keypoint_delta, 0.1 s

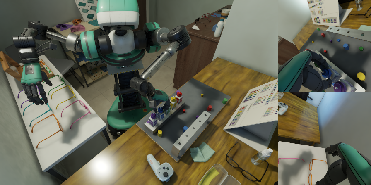R -443 429 457, 0 100 0, 22 0 -98, 96, tips 15 -12 123, 21 106 124, 4 106 125, -13 107 122, -28 104 102. L 79 583 457, -1 100 -1, -94 -1 -34, 32, tips 15 -24 124, 24 -71 126, 6 -70 125, -10 -40 66, -22 -39 59. Base. Camera 706, -4 70 71, 100 5 0

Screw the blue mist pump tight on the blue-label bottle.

R500500500 L499500500508501503494500499t500495500i500507499m500505500r500500499l500500499 B500500500
